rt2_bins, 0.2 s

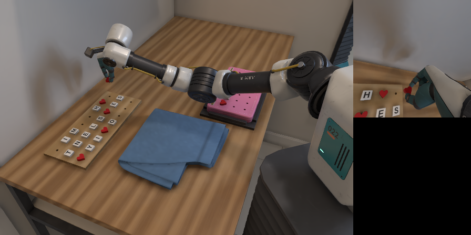R 506 -686 99, 0 -1 -100, 38 -92 1, 10, tips 15 28 124, 16 62 125, 6 45 63, -10 41 57, -21 41 52. Base. Camera 522 299 710, -21 -73 -65, -96 28 0

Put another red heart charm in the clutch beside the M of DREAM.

0 127 128 128 128 128 141 255 128 128 128 128 128 128 128 128 128 128 128 128 128 129 127 128 128 128
